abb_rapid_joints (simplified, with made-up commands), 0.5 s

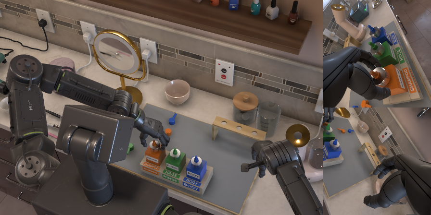R joints 141 90 -124 136 91 -66 18, 393 -271 1134, 0 1 -100, 87 50 1, 46, tips 12 10 104, 20 68 105, 5 69 106, -8 34 55, -18 33 50. L joints 111 46 -129 122 92 -27 -2, 423 84 990, -1 1 -100, -31 95 2, 45, tips 13 -10 105, 20 -67 105, 5 -68 105, -8 -34 54, -18 -34 48. Torso joints 777. Base. Camera -331 -415 2192, 57 34 -75, 46 -89 -6
T_ROB_R: MoveAbsJ [141.0,90.3,-123.8,135.7,91.3,-66.3,18.1], v10, fine, tool0;
T_ROB_R: g_MoveTo 46.3;
T_ROB_R: Set_thumb [12.2,9.8,104.5];
T_ROB_R: Set_index [19.8,68.5,105.2];
T_ROB_R: Set_middle [5.3,69.0,105.7];
T_ROB_R: Set_ring [-8.2,33.6,55.4];
T_ROB_R: Set_little [-17.9,32.6,50.0];
T_ROB_L: MoveAbsJ [110.8,45.8,-128.6,121.9,91.8,-26.7,-1.8], v10, fine, tool0;
T_ROB_L: g_MoveTo 44.5;
T_ROB_L: Set_thumb [12.7,-10.4,104.6];
T_ROB_L: Set_index [19.9,-67.2,105.5];
T_ROB_L: Set_middle [5.2,-67.8,105.4];
T_ROB_L: Set_ring [-7.9,-33.7,53.5];
T_ROB_L: Set_little [-18.5,-33.9,47.9];
Set_torso [776.6];
Set_base [0.0,0.0,0.0];

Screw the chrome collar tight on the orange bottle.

T_ROB_R: MoveAbsJ [141.0,90.4,-123.8,135.6,91.2,-66.3,18.0], v10, fine, tool0;
T_ROB_R: g_MoveTo 46.1;
T_ROB_R: Set_thumb [12.3,9.5,104.5];
T_ROB_R: Set_index [20.3,68.6,105.3];
T_ROB_R: Set_middle [5.3,69.3,105.7];
T_ROB_R: Set_little [-17.7,32.7,50.1];
T_ROB_L: MoveAbsJ [97.7,43.9,-113.5,134.6,42.3,-66.0,86.3], v150, fine, tool0;
T_ROB_L: g_MoveTo 43.6;
T_ROB_L: Set_thumb [12.7,-11.4,104.6];
T_ROB_L: Set_index [20.4,-68.0,105.5];
T_ROB_L: Set_middle [5.2,-67.7,105.4];
T_ROB_L: Set_ring [-7.9,-33.6,55.6];
T_ROB_L: Set_little [-18.0,-33.2,49.1];
Set_base [0.0,-0.1,0.0];
